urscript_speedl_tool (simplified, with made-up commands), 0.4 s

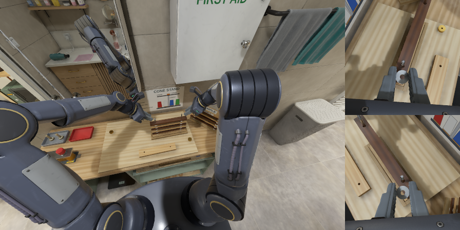R 85 518 463, -54 82 18, 31 0 95, 19. L -133 520 424, 51 82 26, 46 0 -89, 18. Base. Camera 743, 0 76 65, 100 0 0

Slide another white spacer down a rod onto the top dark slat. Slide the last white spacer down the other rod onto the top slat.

right: speedl(in_tool([0.027, 0.000, 0.021, 0.00, 0.00, 0.00]), a=5)
right: rq_move(229)
left: speedl(in_tool([0.025, 0.002, 0.019, 0.00, 0.00, 0.00]), a=5)
left: rq_move(232)
set_base([0.000, 0.000, 0.000])
